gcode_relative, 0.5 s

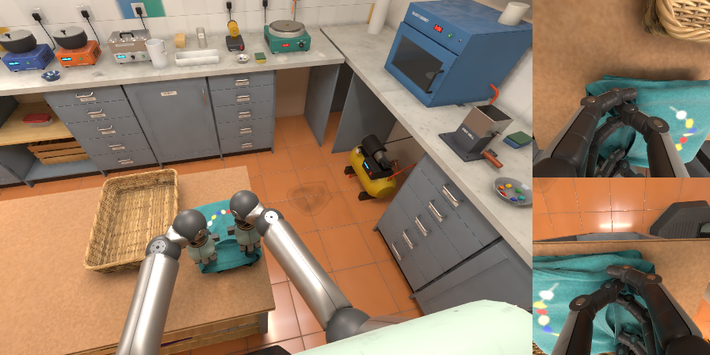R 490 -46 66, 3 0 -100, -100 -2 -3, 0, tips 0 -4 143, 23 -11 140, 0 11 149, -23 -9 141. L 488 89 71, 14 0 -99, 99 1 14, 0, tips 0 -1 142, 23 11 140, 0 -14 150, -23 7 141. Base. Camera 129 -18 821, 63 -15 -76, -23 -97 0

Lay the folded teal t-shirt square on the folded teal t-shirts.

T1 G91 G1 X-2.9 Y0.4 Z-0.4 A0.0 B0.0 C0.0 S0.5
T2 G91 G1 X-3.4 Y-0.4 Z0.3
